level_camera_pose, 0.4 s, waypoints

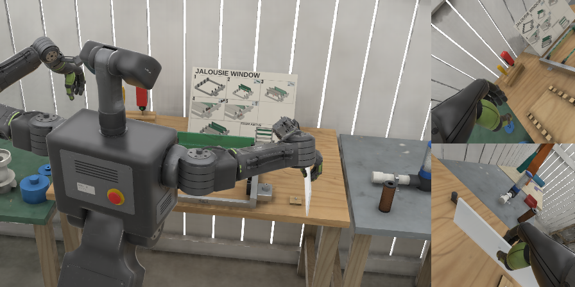R 356 1068 1554, 0 100 1, 100 0 7, 1, tips 16 40 123, 21 58 123, 5 54 125, -12 53 122, -28 55 110. L -455 834 1665, -1 100 0, -36 0 -93, 26, tips 15 -26 125, 21 -67 125, 4 -67 125, -13 -68 122, -28 -70 109. Base. Camera 1134, 2 52 85, 100 -3 0
R589767638500600501600500507001t500500500i500500500m500500500r500500500l500500500 L386709666499600500464500407026t500500500i500500500m500500500r500500500l500500500 B500500500

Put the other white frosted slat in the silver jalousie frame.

R589761638500600501600500507000t502514494i500495498m500491495
